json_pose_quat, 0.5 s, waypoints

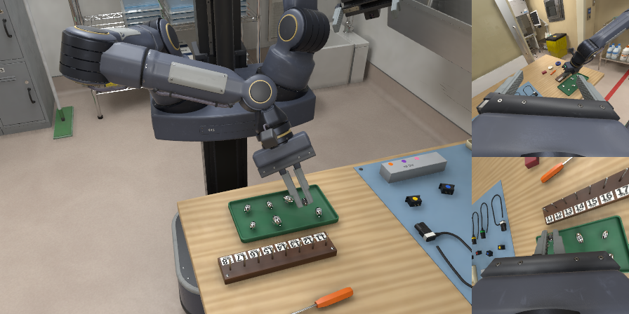R 542 53 75, 52 30 -80, -7 -92 -39, 10. L 299 249 332, 85 -48 -20, -52 -78 -34, 110. Camera 1107 -177 625, -79 14 -60, 19 98 -2
{"right": {"position": [0.542, 0.053, 0.075], "rotation": [0.182, -0.944, 0.086, -0.261], "gripper": 0.010}, "left": {"position": [0.299, 0.249, 0.332], "rotation": [0.049, 0.703, -0.326, 0.630], "gripper": 0.110}}

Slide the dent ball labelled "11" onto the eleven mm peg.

{"right": {"position": [0.580, 0.060, 0.081], "rotation": [0.203, -0.919, 0.327, -0.083], "gripper": 0.008}}
